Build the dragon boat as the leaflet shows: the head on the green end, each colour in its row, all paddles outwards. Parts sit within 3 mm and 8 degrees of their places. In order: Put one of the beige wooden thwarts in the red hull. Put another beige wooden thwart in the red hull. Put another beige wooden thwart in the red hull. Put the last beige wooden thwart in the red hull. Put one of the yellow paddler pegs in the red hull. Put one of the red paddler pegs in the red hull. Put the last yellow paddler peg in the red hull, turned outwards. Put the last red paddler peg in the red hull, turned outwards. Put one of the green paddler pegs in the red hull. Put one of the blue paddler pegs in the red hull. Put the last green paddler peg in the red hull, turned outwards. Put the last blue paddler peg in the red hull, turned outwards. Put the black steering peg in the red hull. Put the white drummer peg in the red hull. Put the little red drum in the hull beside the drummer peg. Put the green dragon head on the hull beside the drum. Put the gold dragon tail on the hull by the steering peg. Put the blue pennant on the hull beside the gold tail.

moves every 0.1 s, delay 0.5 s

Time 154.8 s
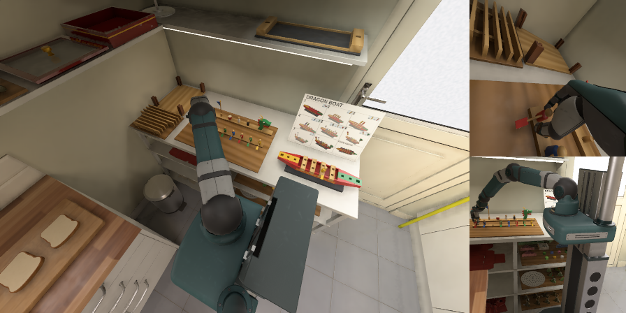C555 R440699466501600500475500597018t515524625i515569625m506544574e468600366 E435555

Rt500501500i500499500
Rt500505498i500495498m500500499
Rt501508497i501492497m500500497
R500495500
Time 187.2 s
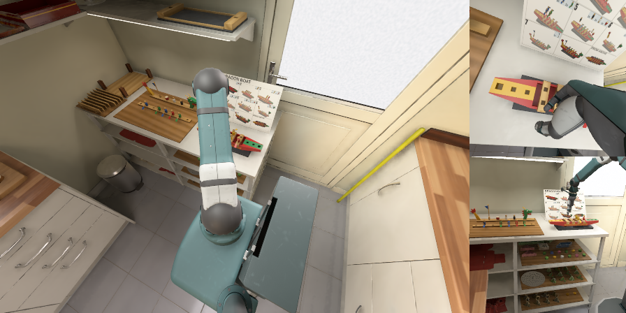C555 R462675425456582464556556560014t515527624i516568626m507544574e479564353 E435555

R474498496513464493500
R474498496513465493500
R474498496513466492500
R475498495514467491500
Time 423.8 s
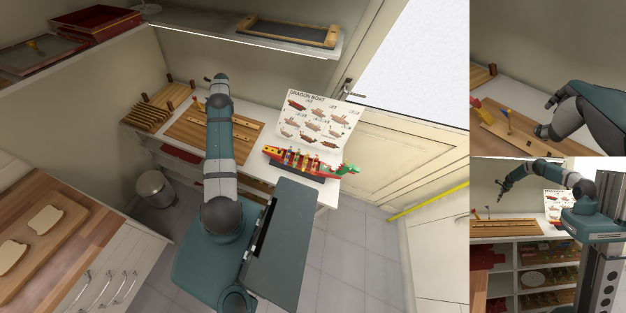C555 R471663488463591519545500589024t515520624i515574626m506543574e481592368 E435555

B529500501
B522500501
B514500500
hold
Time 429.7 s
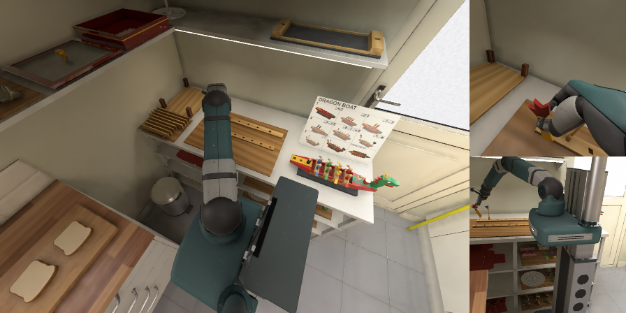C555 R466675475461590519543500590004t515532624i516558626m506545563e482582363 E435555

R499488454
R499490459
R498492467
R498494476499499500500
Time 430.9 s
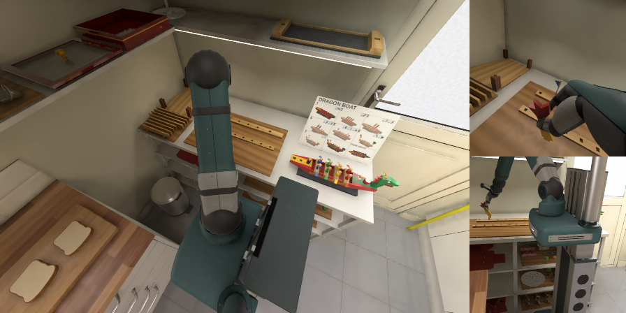C555 R466663430461591517540500591004t515532624i516558626m506545563e482548339 E435555

B496500500
B488500500
B478500500
B469500500
B462500501
B454500501
B448500501
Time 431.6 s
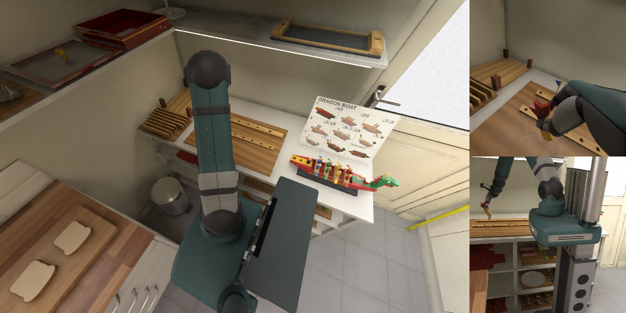C555 R466663430462591517540500591004t515532624i516558626m506545563e484548338 E435555

B442500500
B437500500
B434500501
B432500501
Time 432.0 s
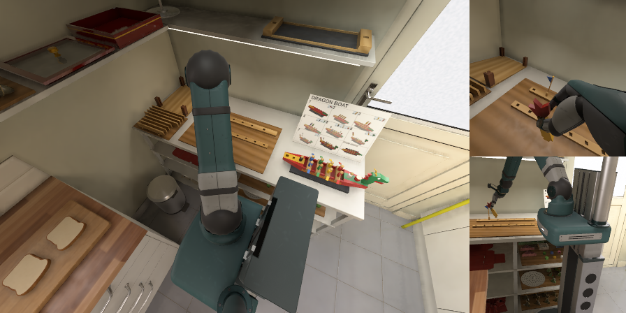C555 R466663430462591517540500591004t515533624i516558626m506545563e485548337 E435555

B430500501
B430500501
B432500501
B434500501
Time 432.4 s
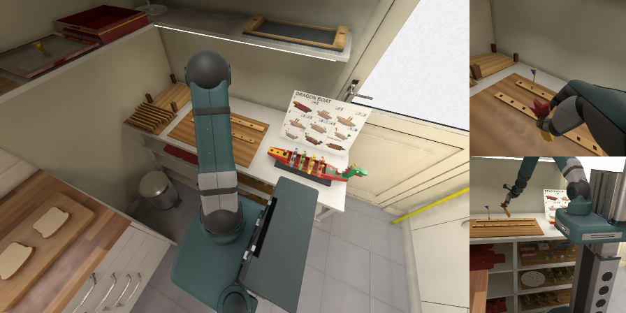C555 R466663430462591517540500591004t515533624i516558626m506545563e486548337 E435555

B437500501
B442500501
B448500500
B455500500
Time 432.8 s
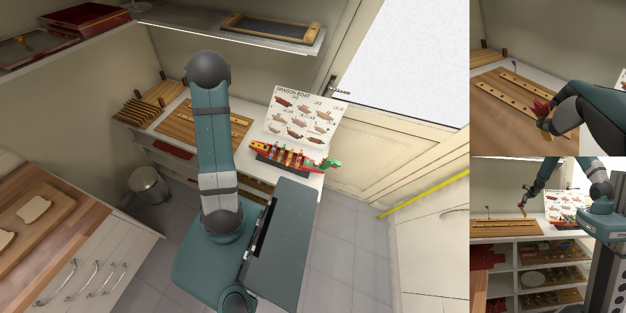C555 R465663430461591517540500591004t515533624i516558626m506545563e485548337 E435555

B461500500
B469500501
B479500501
B488500500
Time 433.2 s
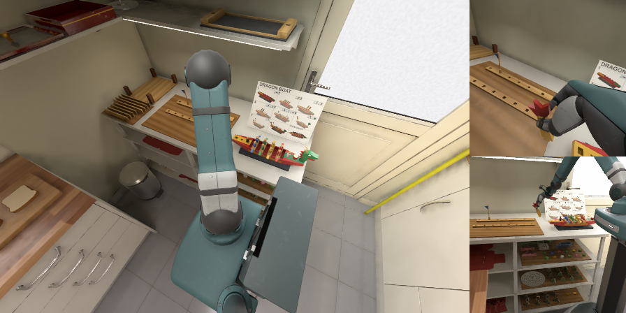C555 R465663430461591517540500592004t515533624i516558626m506545563e484548338 E435555

hold
hold
hold
hold
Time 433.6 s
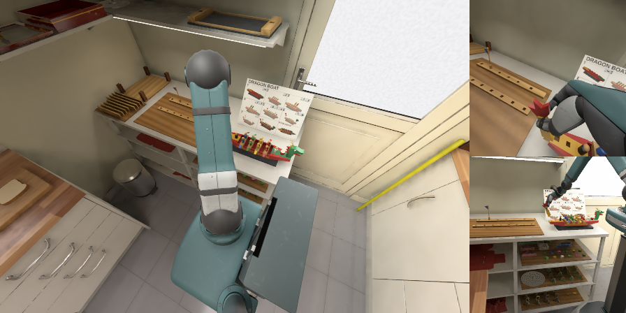C555 R465663430461591517540500592004t515533624i516558626m506545563e482548339 E435555

R505502503500501500500
R510506507500502500500
R515510512500504500500
R518514513500504501500
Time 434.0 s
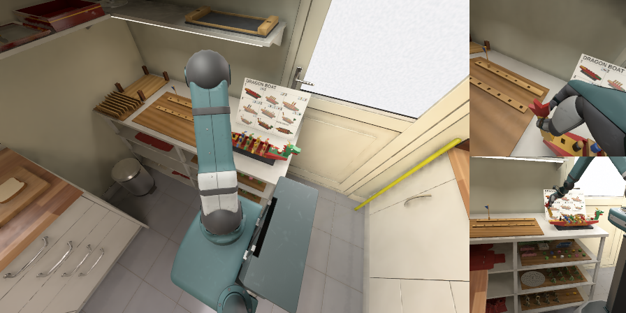C555 R466663430461591517540500592004t515533624i516558626m506545563e482548339 E435555

R514516509500503500500
R507516505
R503512502
R502508500
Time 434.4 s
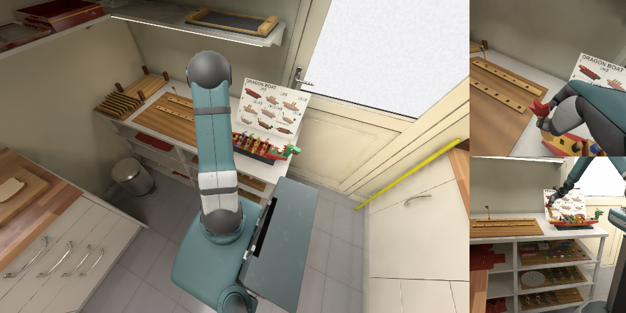C555 R468665432462591518542500591004t515533624i516558626m506545563e484550342 E435555

R501505499
hold
hold
hold
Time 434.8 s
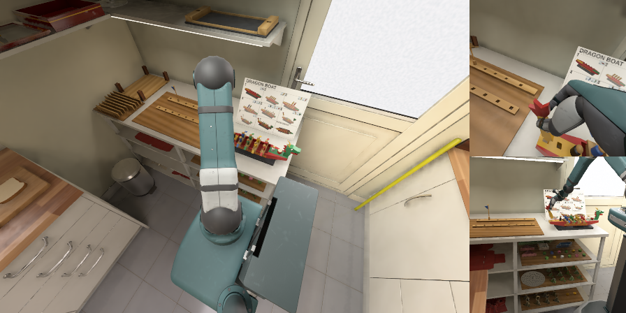C555 R473672436462591519545500589004t515533624i516558626m506545563e485555346 E435555

hold
hold
hold
R500501500
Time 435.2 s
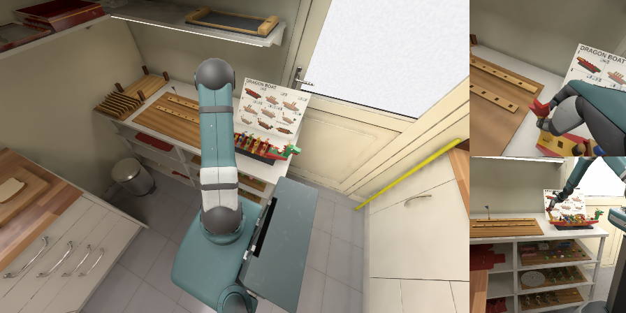C555 R473673436462591519545500589004t515533624i516558626m506545563e485556347 E435555

R500502500
R500505500500499499500
R500507500
R500505500500500500500
R500502500
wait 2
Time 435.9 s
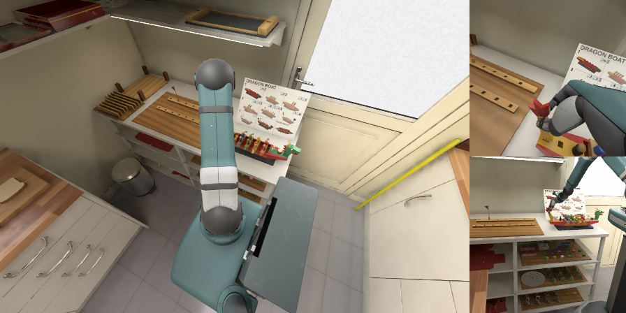C555 R473674436463591519545500589004t515533624i516558626m506545563e485556347 E435555

R502504499
R503507499
R502507499
R501505500
hold
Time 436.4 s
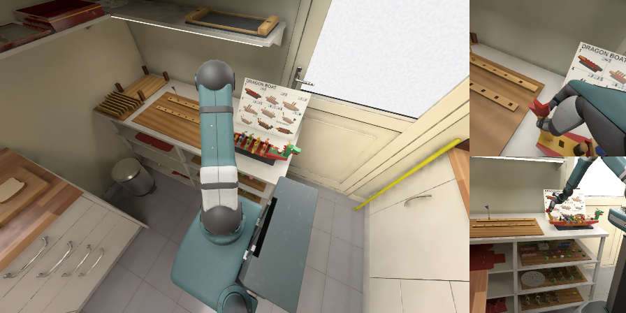C555 R473676436463591519545500589004t515533624i516558626m506545563e485557348 E435555

hold
hold
Rt502509497i501491497
Rt502507498i501493498
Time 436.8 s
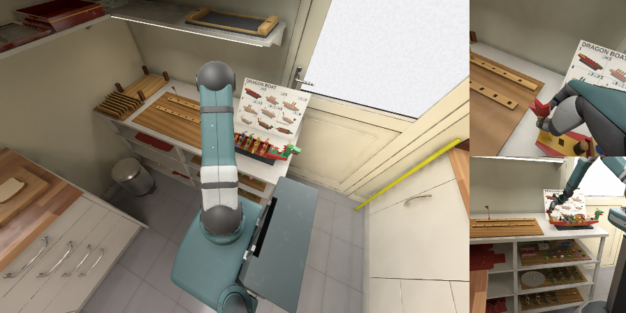C555 R474678435463591519545500589004t515533624i516558626m506545563e485559349 E435555

Rt501505499i501495499m500500501
Rt501504499i501496499m500499503
Rt500503499m500499504
R500501500m500499504
Rt500502500i500497499m500500502
Rt500501500i500499500m500500499
Rt500499500i500501500m500500498
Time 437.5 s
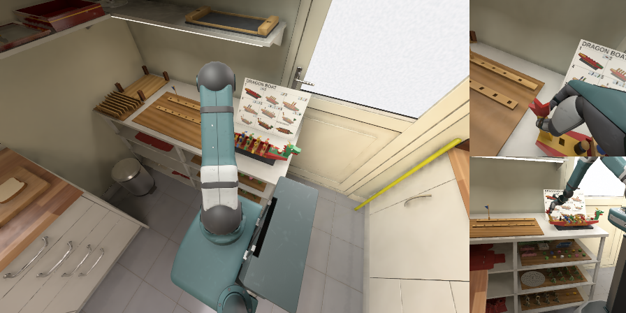C555 R474679436463591519545500589005t516532624i516559626m506545563e485559350 E435555

Rt500497500i500503500m500500498
Rt500495500i499505500
Rt500492500i499511499m500500502
Rt499497500i499508499
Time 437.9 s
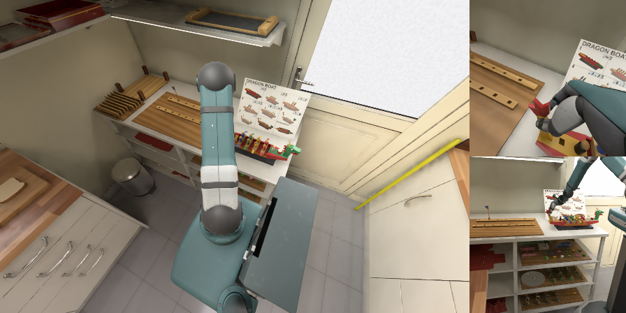C555 R474679436463591519545500589006t516531625i516559626m506544566e485559350 E435555

Ri500504500m500500507
hold
Ri500499500m500500505
R501499500
R503493498500500500500m500500502
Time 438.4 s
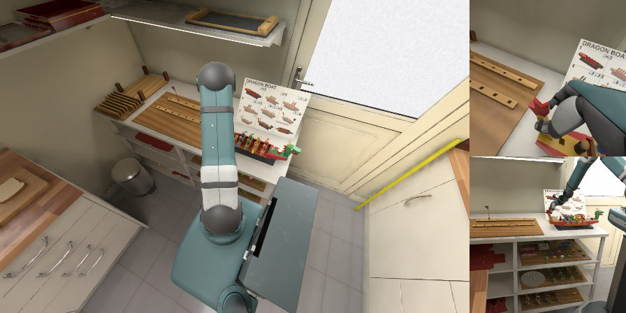C555 R474679436463591519545500589016t516525625i515567626m506544566e485559350 E435555

R506486497500501500500
R510475495500502500500
R513466495500502500500
R510465498
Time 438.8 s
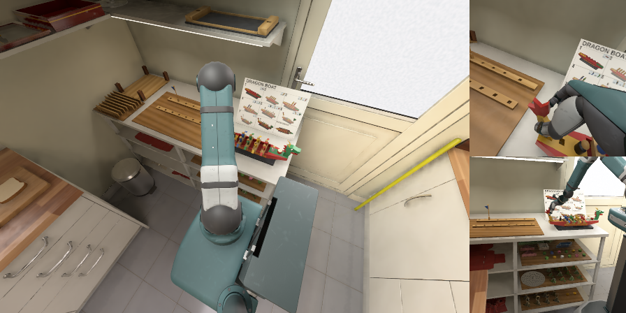C555 R474679436463591519545500589016t515525624i515569626m506544573e485559350 E435555

R505470505500500499500
R499478518501498498500
R495485529502496497500
R493492539503494496500
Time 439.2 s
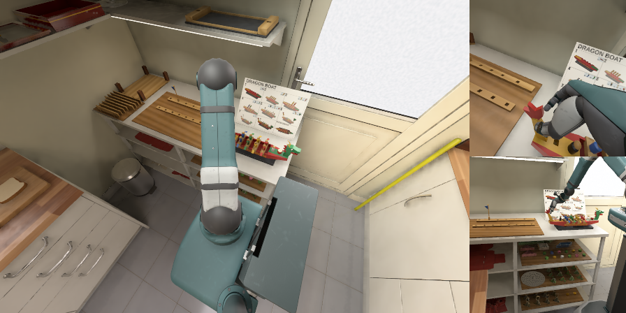C555 R477671434463591520547500588016t515525624i515569626m507544574e487552343 E435555

R493498545504494495500
R493508544504494496500
R494518538503495496500
R495530530503496497500
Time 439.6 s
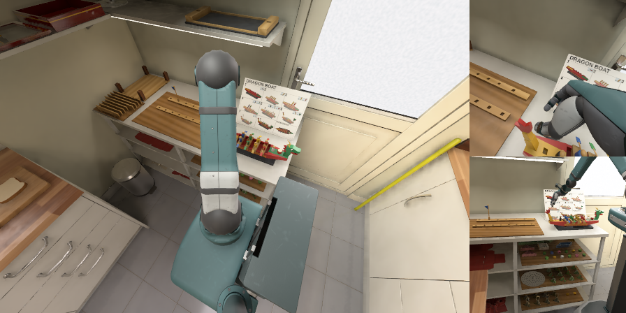C555 R479659439465591521546497589016t515525624i515569626m507544574e487550341 E435555

R497539522503497498500
R498543514
R499542508502499499500
R499536505
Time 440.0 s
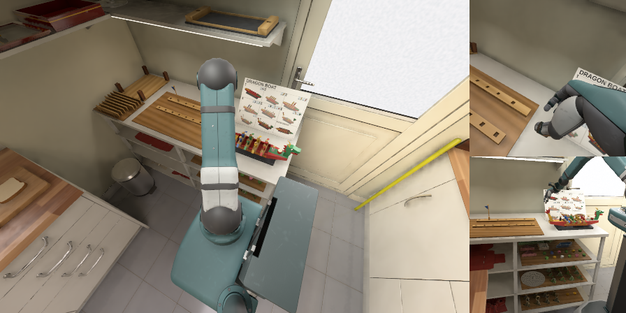C555 R476660457470593521537491592016t515525624i515569626m507544574e486561351 E435555

R500528503
R500519502
R500511501
R500505500
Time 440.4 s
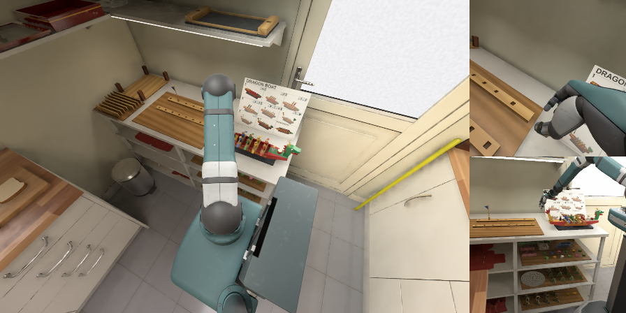C555 R475676466472593523534488593016t515525624i515569626m507544574e485576360 E435555

hold
hold
B502500500
R500500500 B508500500
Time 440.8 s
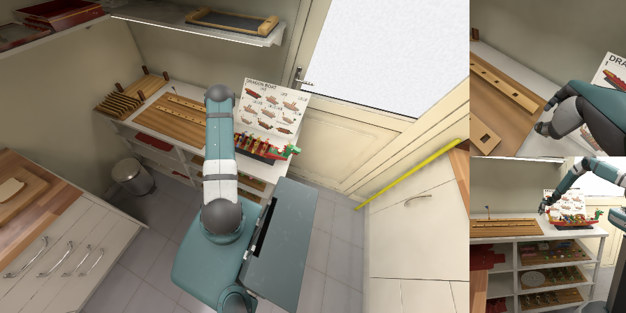C555 R474687467472593523533487593016t515525624i515569626m507544574e485583363 E435555

B517500500
B527500499
B536500499
B544500499
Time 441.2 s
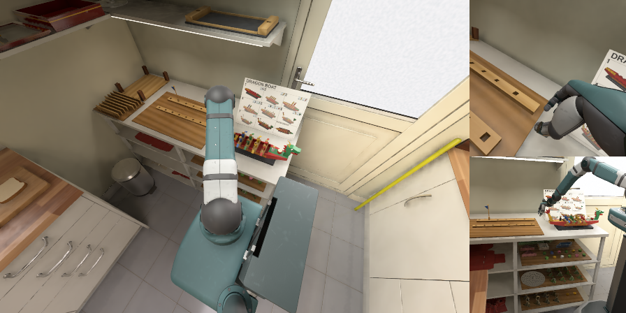C555 R474688467472593523533486593016t515525624i515569626m507544574e485583364 E435555

B550500499
B556500499
B562500499
B566500498
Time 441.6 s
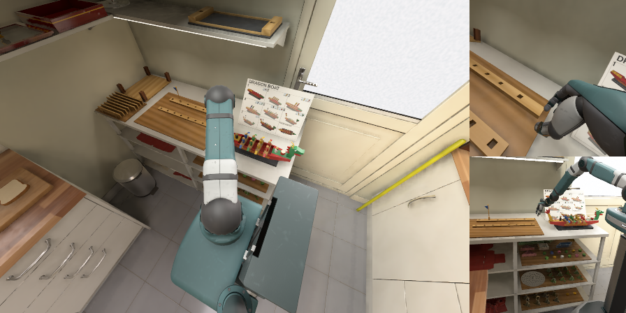C555 R474688467472593524533486593016t515525624i515569626m507544574e483583365 E435555

B568500498
B569500498
B568500499
B567500499
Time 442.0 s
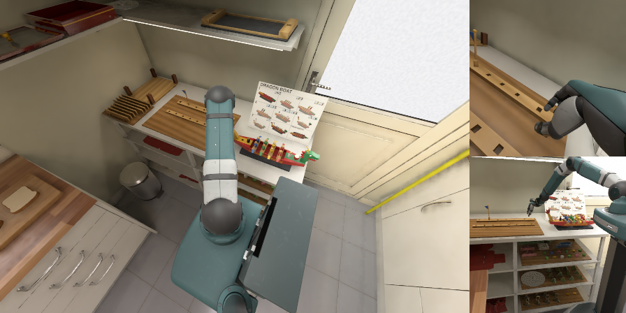C555 R474688467472593524533486593016t515525624i515569626m507544574e481583365 E435555

B565500499
B561500498
B557500498
B550500499
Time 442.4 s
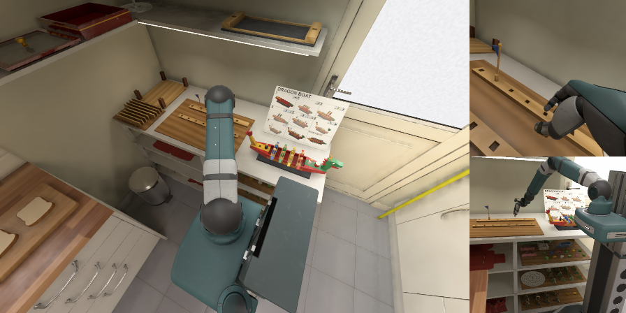C555 R475688467472593523533486593016t515525624i515569626m507544574e482583365 E435555

B543500499
B534500499
B526500500
B517500500
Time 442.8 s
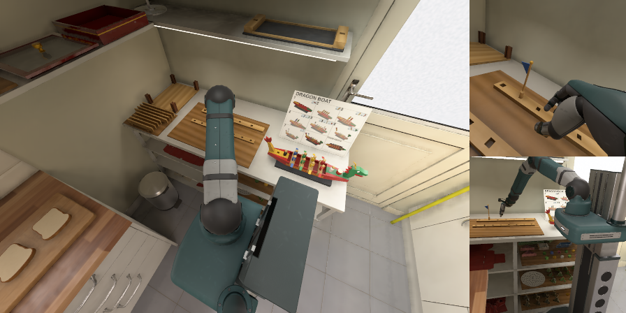C555 R475688467472593523533486593016t515525624i515569626m507544574e483583365 E435555

B508500500
hold
hold
hold
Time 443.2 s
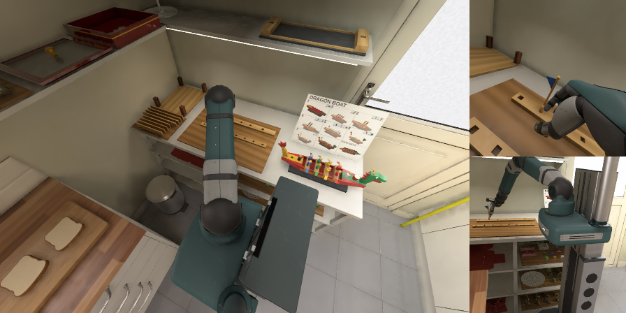C555 R475688467472593523533486593016t515525624i515569626m507544574e484583364 E435555

hold
R504501504t500501500i500498500
R510503509500501500500
R516507516500502500500i500499500
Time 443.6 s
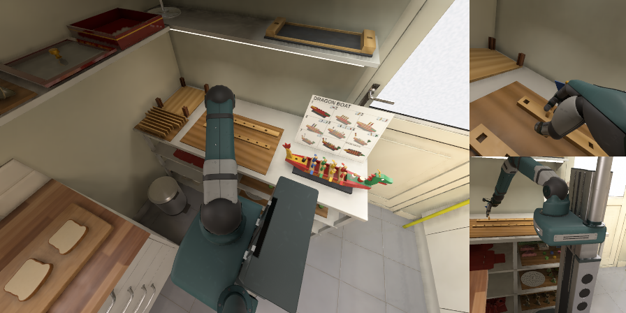C555 R475688467472593524533486593016t515525624i515569626m507544574e485583364 E435555

R520510520500503499500
R519512520
R514513516
R506514511
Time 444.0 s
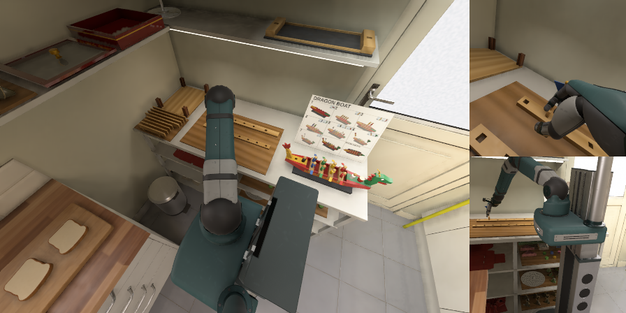C555 R476688469472593524534486593015t515526624i515568626m507544574e486585364 E435555

R500515507
R498511504
R499507502
hold
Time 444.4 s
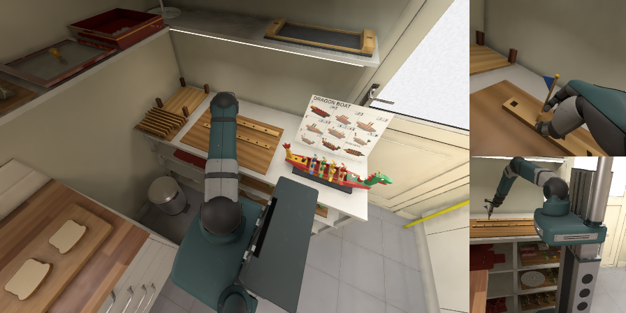C555 R483693477474593524536486592014t515526624i515566625m507544574e489596367 E435555

R500501500
hold
hold
hold
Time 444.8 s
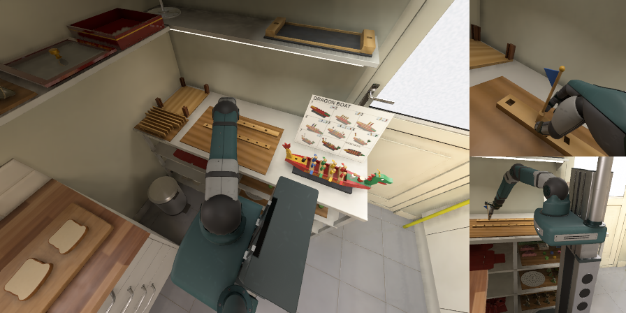C555 R483698479474594524536486592014t515526624i515567626m507544574e489602368 E435555

R499500501
R498501503
hold
hold
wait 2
